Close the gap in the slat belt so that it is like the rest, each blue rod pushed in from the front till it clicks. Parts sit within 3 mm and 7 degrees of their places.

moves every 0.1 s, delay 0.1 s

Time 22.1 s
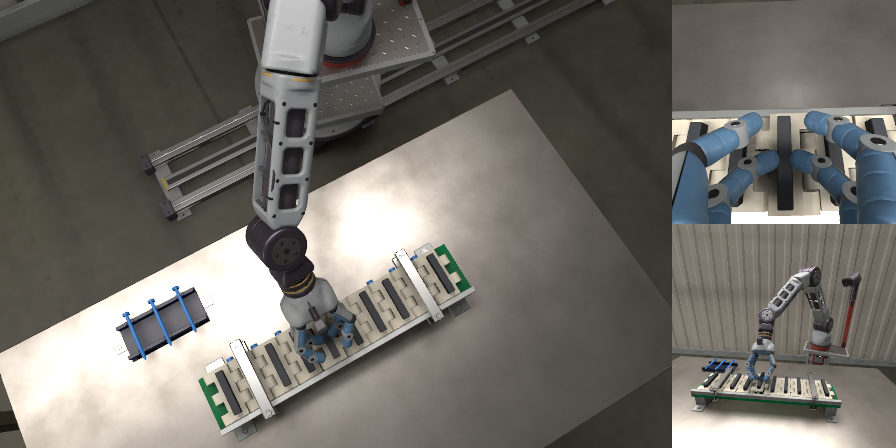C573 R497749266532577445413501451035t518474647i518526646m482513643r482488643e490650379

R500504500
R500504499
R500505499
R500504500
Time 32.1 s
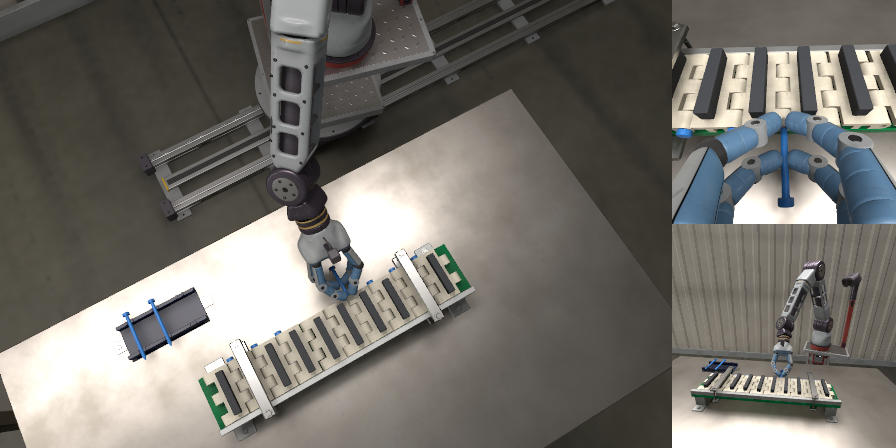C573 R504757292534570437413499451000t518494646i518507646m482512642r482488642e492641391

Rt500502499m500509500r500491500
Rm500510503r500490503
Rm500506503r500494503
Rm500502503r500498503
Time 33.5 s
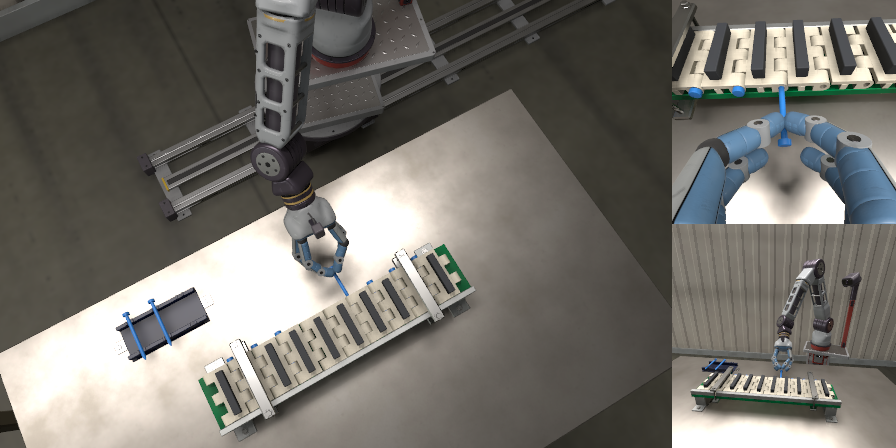C573 R496757305534570437412500452000t518494645i518507646m482523646r482477647e489637398

R493515512
R501512498
R507508489
R509502485
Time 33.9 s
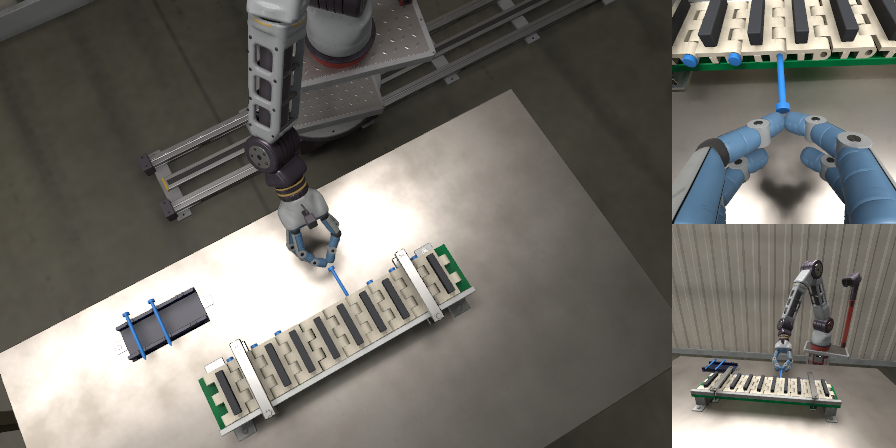C573 R495763308534570437412500452000t518494645i518507646m482523646r482477647e487639395

R511498482
R512498480
R512498480
R511499481
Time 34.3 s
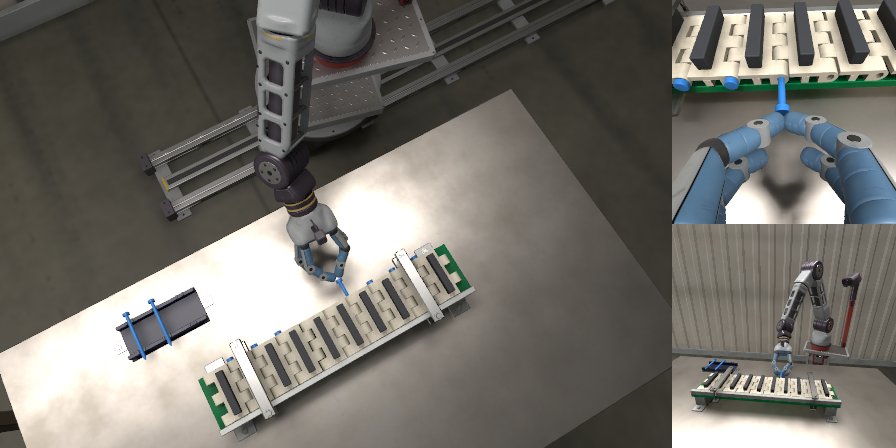C573 R500763300534570437412500452000t518494645i518507646m482523646r482477647e489641392

R508500485
R506500489
R504499492
R503499493
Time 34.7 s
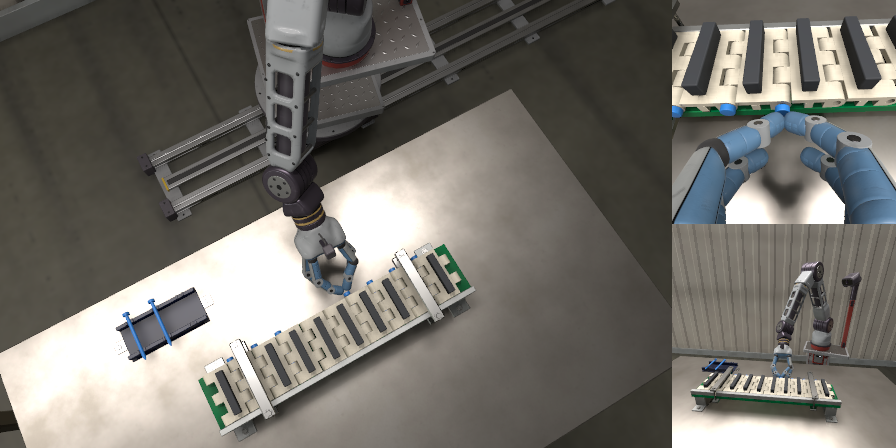C573 R502763295534570437412500452000t518494645i518507645m482523646r482477647e491642389

R504500492t500503499i500495498
R505500491t501506498i500493497
Rt502508497i500491496
Rt503510497i500488495
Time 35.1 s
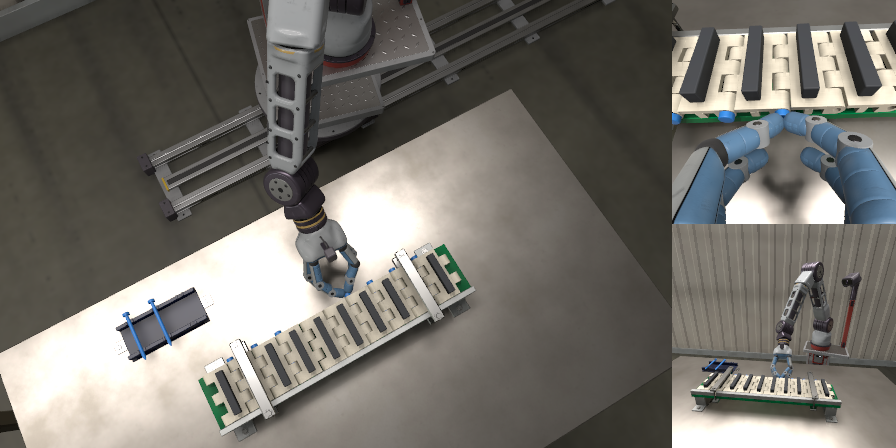C573 R503762294535570437412500452000t518493646i518508645m482523646r482477647e491643389

Rt503511496i500487494
Rt504512496
R502500495t501510497i500490495
R497493499t501503499i500496499
R488485503t500499500i500499500
R469482504t500499499i500501500m500501500r500499500
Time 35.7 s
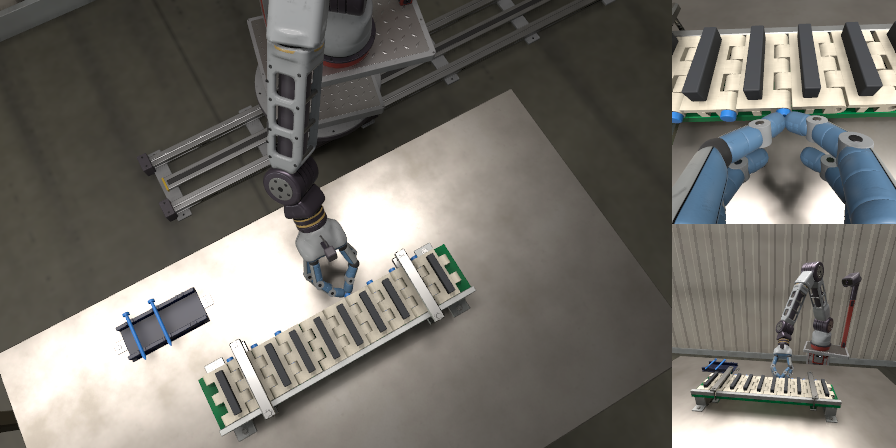C573 R502760294535570437412500452000t518494646i518507645m482523646r482477647e490641391

R452487501t500491500i500508500m500504500r500496500
R443493495t500486500i500512501m500508500r500493500
R441499490t500487501i500513501
R440502487t500492500m500504500
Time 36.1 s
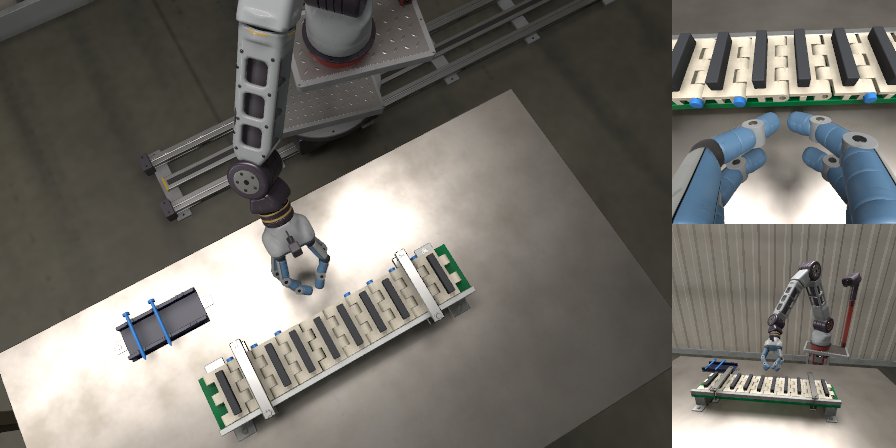C573 R482756294535570437412500452015t518484646i518515646m482528647r482473647e480642392

R440503486m500501500r500499500
R440503486501500501500m500498500r500502500
R440503486t500499500m500497500
R440502487m500497500r500503500
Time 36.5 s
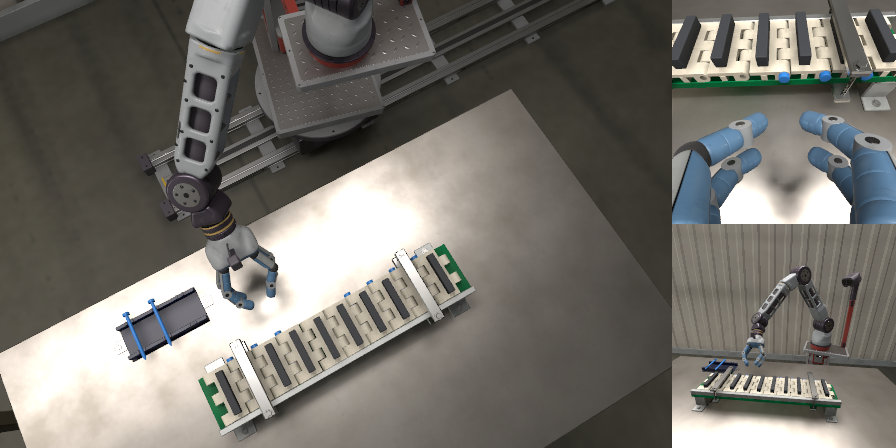C573 R456757288534571438412500452027t518479646i518522647m482529647r482471647e466650388

R440503487m500497500r500503500
R440503486m500497500r500503500
R442503486m500497500r500503500
R448502488m500497500r500503500
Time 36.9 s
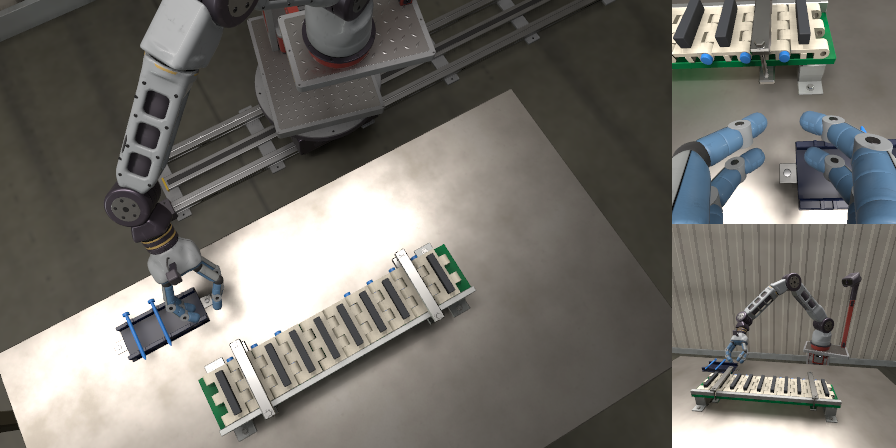C573 R430758282534571438412501452027t518478646i518522647m482526646r482474647e453661383

R456501490m500497500r500503500
R468501492
R479501495
R489501498m500499500
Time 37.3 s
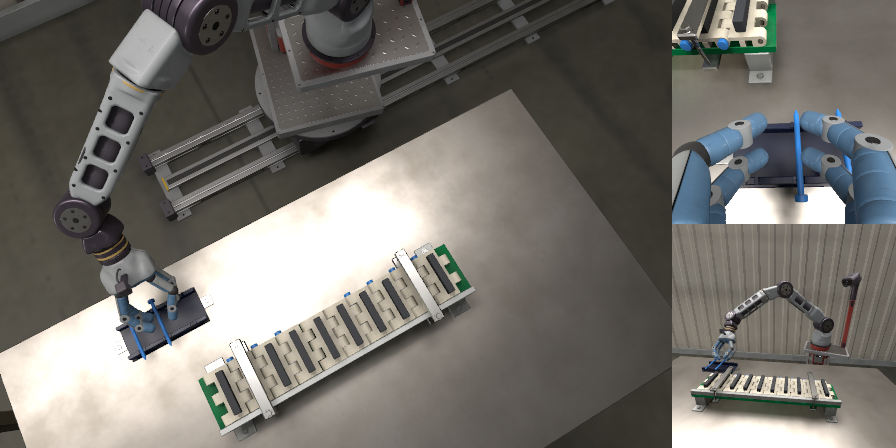C573 R414759279534571438412501452027t518478646i518522647m482523646r482477647e445670381

R496500499
hold
hold
R500503499
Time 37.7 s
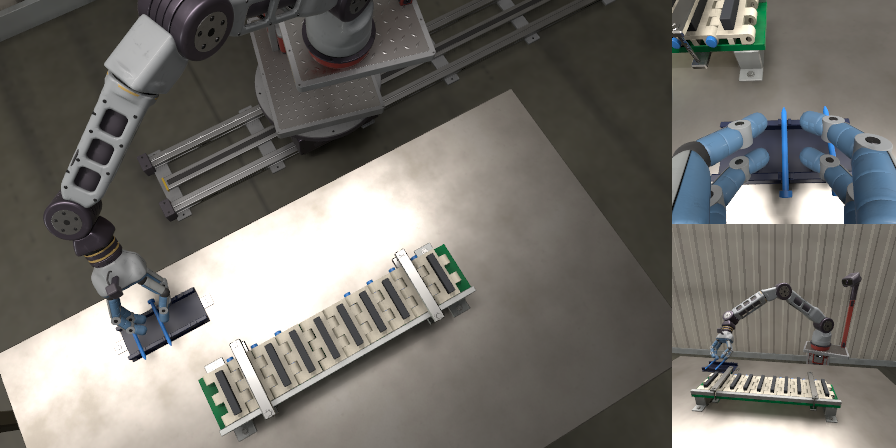C573 R412759278534571438412500452027t518478646i518522647m482522646r482478647e444671381

R501506499
R501510499
R501512499
R500513499
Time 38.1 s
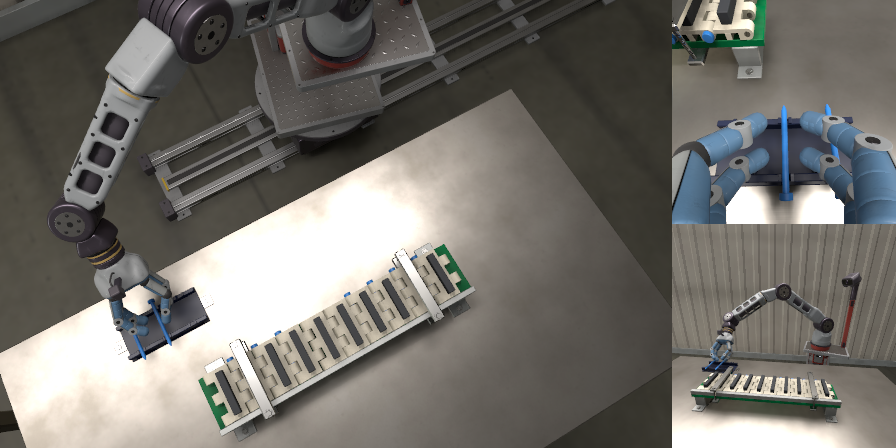C573 R412762278534571438412500452027t518478646i518522647m482522646r482478647e444673380

R500510500
R500507500
R500505500
R500503500
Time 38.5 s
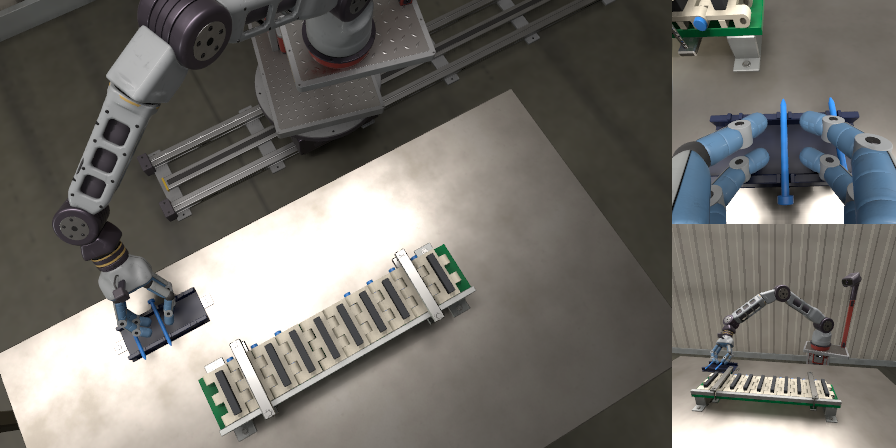C573 R412766278534571438412500452027t518478646i518522647m482522646r482478647e443674379

hold
hold
Rt500512501i500493501m500490499r500511499
Rt500512500m500485495r500515495
Ri500492501m500485495r500515495
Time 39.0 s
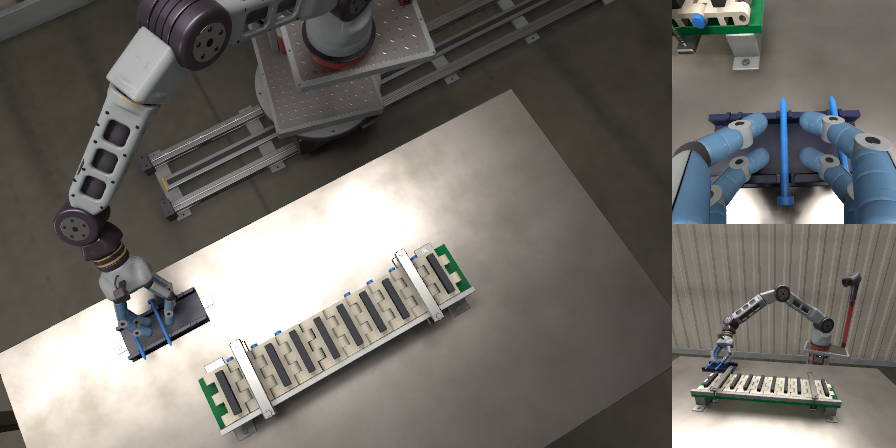C573 R412766278534571438412500452020t518483647i518520647m482518646r482482646e443674379

Ri500492499m500486494r500514494
Rm500488495r500513494
Rm500486493r500514493
Rm500487493
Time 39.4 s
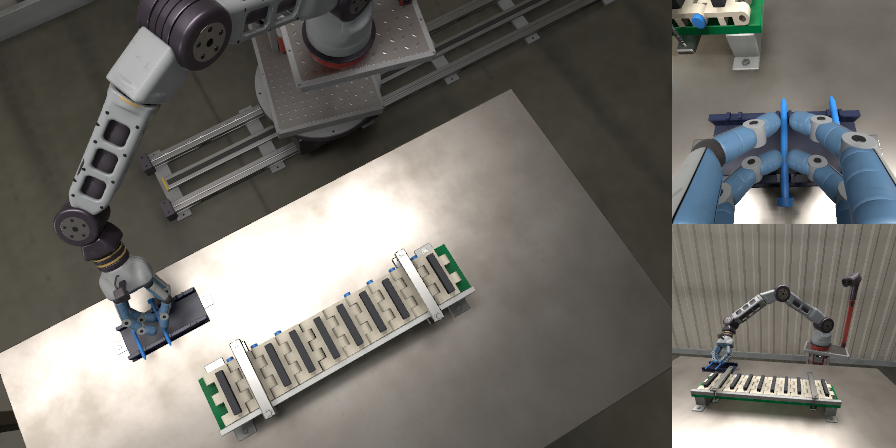C573 R412766278534571438412500452005t518490646i518511647m482509643r482491643e443674379

Ri500499500
hold
hold
R501492500m500488494
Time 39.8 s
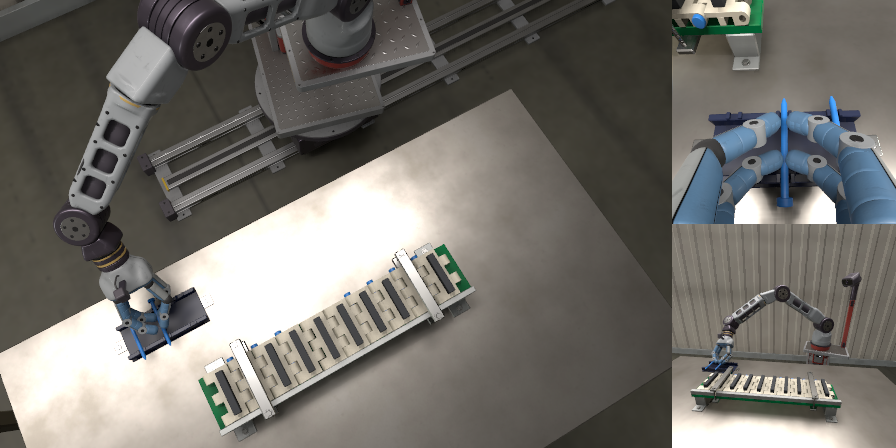C573 R412766278534571438412500452004t518490646i518510647m482508642r482491643e443674379

R505484501
R519478506
R535478511
R549484515
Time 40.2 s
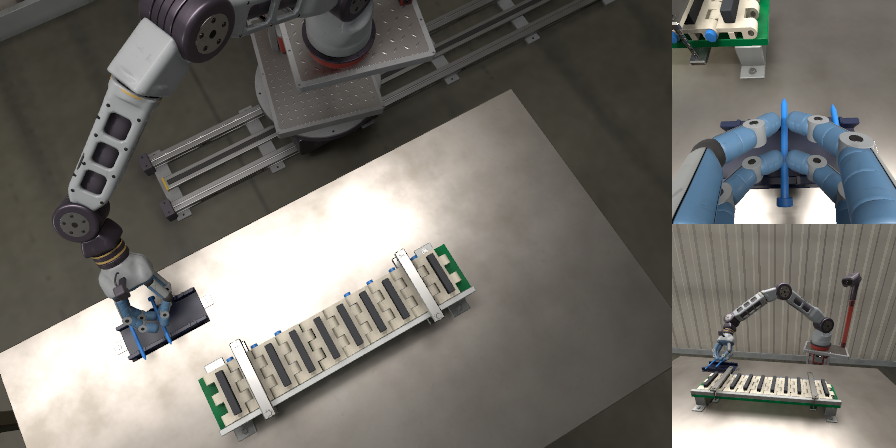C573 R417759279534571438412500452004t518490646i518510647m482509642r482491643e449665383

R558494518500499500500
R561499519
R562500519
R562500519500499499500
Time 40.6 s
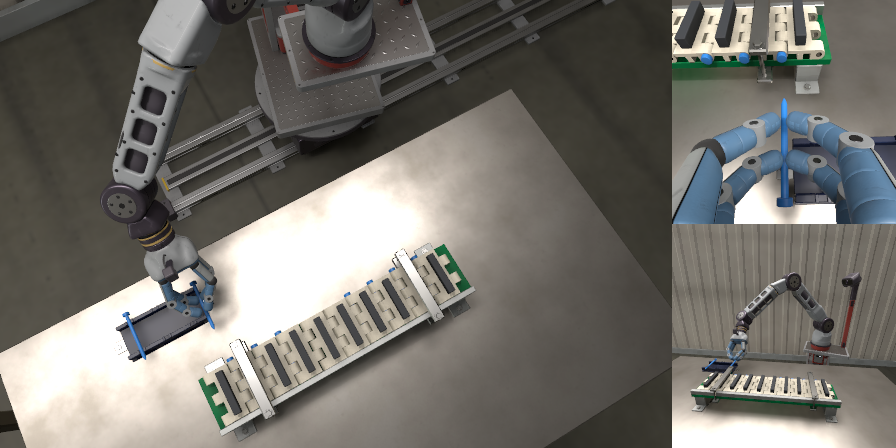C573 R442756287534570438412500452004t518490646i518510647m482509642r482491643e463652388

R562500519
R562501519
R561501519
R554500516
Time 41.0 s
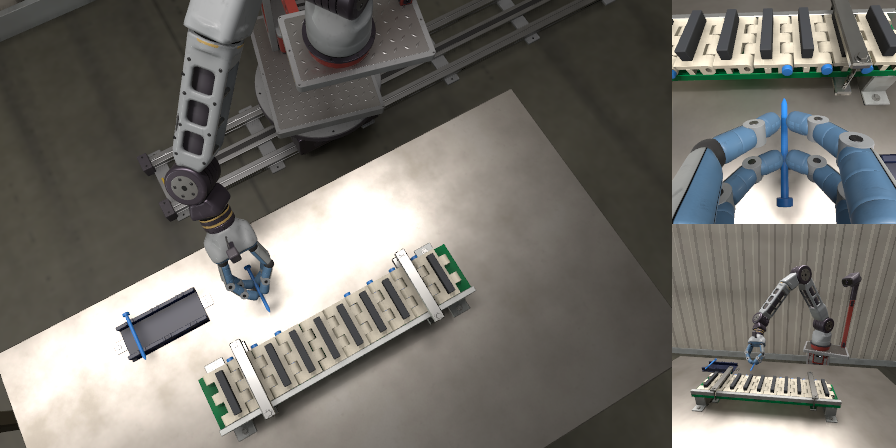C573 R468757295535570438413500451004t518490646i518510647m482508642r482491643e476643393

R546500511499499499500
R533501502
R520501495
R509500494
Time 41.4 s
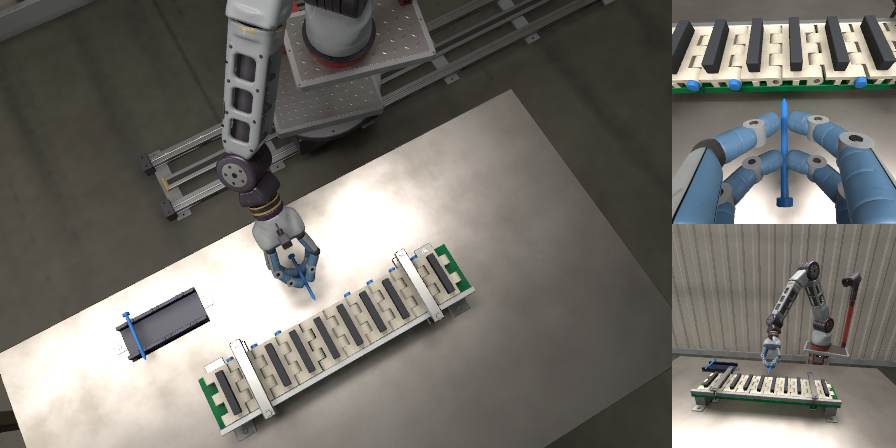C573 R486757298536569437413500451004t518490646i518510647m482508642r482491643e483641394

hold
hold
hold
R501500498
R502500496501500500500
